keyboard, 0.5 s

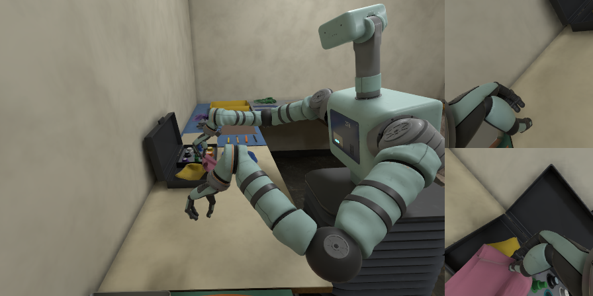R -116 440 987, 7 100 0, -100 7 1, 0, tips 11 30 105, 18 41 105, 4 43 105. L -76 426 546, 0 100 0, 100 0 -1, 22, tips 13 -22 104, 18 -56 105, 3 -57 106. Base. Camera 548, -2 38 93, 100 4 0

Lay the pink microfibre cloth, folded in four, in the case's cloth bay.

R> a39 f17 s10 l2 L> x1
